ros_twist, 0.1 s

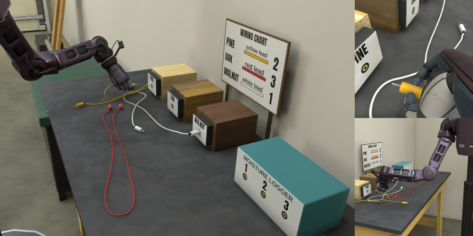R 428 -465 48, 41 -36 -84, -83 -52 -19, 3, tips 14 26 90, 16 46 92, 6 37 53, -8 34 48, -18 34 43. Base. Camera -826 -738 586, 88 6 -46, 8 -100 2

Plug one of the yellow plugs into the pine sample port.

twist: {linear: {x: 0.041, y: -0.108, z: -0.032}, angular: {x: 0.02, y: 0.07, z: -0.17}}
gripper: {position: 0.000}
thumb: {thumb_x: 0.000, thumb_y: 0.000, thumb_z: 0.000}
index: {index_x: 0.000, index_y: 0.000, index_z: 0.000}
middle: {middle_x: 0.000, middle_y: 0.000, middle_z: 0.000}
ring: {ring_x: 0.000, ring_y: 0.000, ring_z: 0.000}
little: {little_x: 0.000, little_y: 0.000, little_z: 0.000}
cmd_vel: {linear: {x: 0.000, y: 0.000}, angular: {z: 0.00}}
